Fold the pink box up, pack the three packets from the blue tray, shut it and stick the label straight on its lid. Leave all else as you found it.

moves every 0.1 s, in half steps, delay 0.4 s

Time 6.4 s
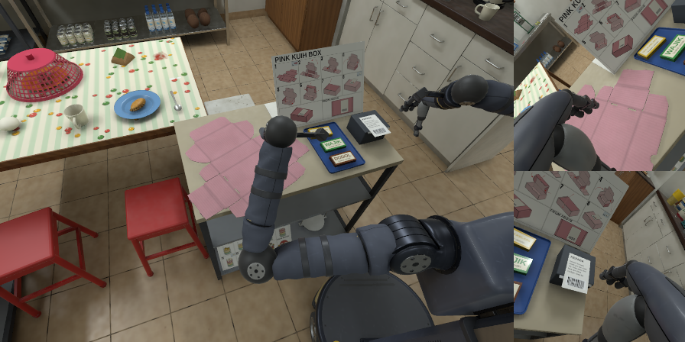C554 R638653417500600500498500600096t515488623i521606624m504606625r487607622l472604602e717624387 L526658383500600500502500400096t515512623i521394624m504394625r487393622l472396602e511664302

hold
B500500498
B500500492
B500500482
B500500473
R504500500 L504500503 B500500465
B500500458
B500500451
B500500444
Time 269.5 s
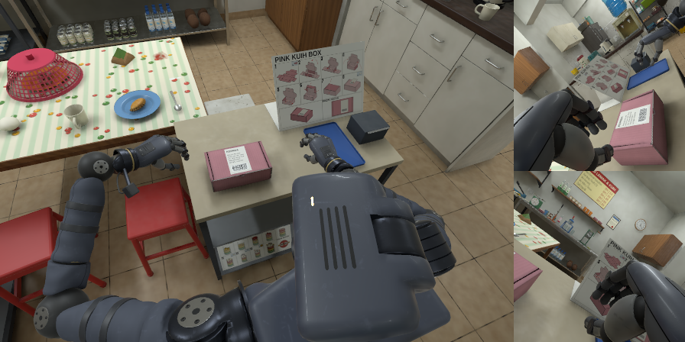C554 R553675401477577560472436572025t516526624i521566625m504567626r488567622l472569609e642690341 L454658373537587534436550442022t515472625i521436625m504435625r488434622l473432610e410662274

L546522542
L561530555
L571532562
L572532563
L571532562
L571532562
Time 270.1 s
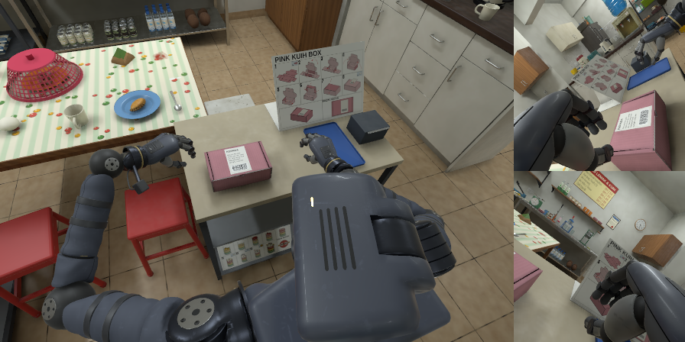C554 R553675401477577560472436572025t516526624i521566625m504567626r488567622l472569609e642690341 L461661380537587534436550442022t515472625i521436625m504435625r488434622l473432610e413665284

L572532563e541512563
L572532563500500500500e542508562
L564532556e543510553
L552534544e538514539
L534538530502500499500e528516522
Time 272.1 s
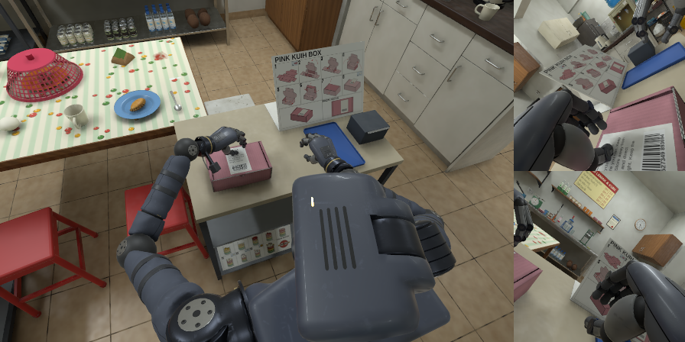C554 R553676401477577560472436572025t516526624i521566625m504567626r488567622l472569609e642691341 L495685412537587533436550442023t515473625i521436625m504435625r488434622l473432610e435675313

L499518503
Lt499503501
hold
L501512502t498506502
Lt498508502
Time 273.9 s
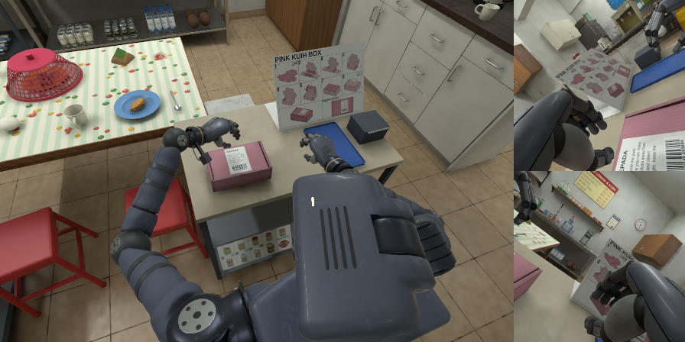C554 R553676401477577560472436572025t516526624i521566625m504567626r488567622l472569609e642691341 L488674409537587534436550442024t514474625i521436625m504435625r488434622l473432610e430671310

L437470432
L438470434
L442472437
L448476445
L458482458
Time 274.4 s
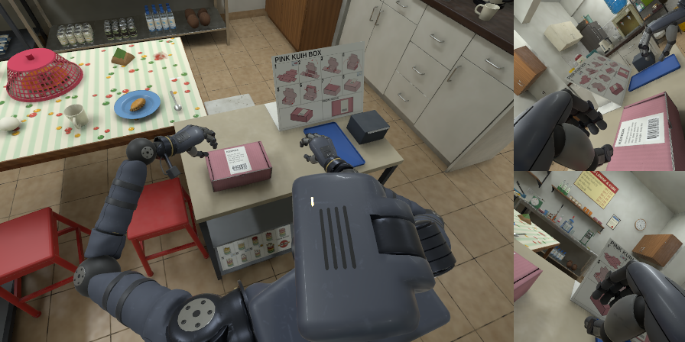C554 R553676401477577560472436572025t516526624i521566625m504567626r488567622l472569609e642690341 L470666391537586534436550442021t515472624i521436625m504435625r488434622l473432610e417668292

L474488473
L490494489
hold
hold
hold
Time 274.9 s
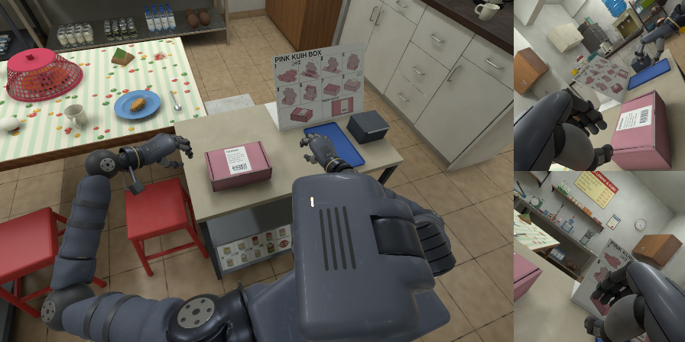C554 R553675401477577560472436572025t516526624i521566625m504567626r488567622l472569609e642690341 L455658374537586534436550442021t515472624i521436625m504435625r488434622l473432610e410663275

hold
hold
hold
hold
hold
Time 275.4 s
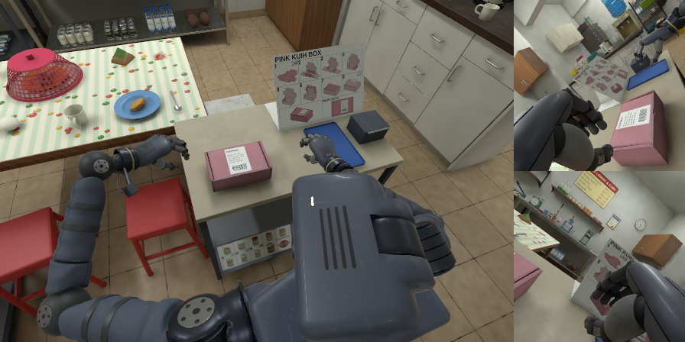C554 R553676401477577560472436572025t516526624i521566625m504567626r488567622l472569609e642691341 L454658374537587534436550442021t515472624i521436625m504435625r488434622l473432610e410663275

hold
hold
hold
hold
hold
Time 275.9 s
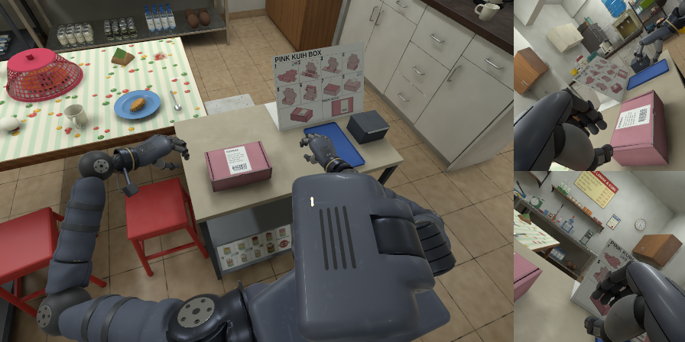C554 R553676401477577560472436572025t516526624i521566625m504567626r488567622l472569609e642691341 L454658374537587534436550442021t515472624i521436625m504435625r488434622l473432610e410663275

done
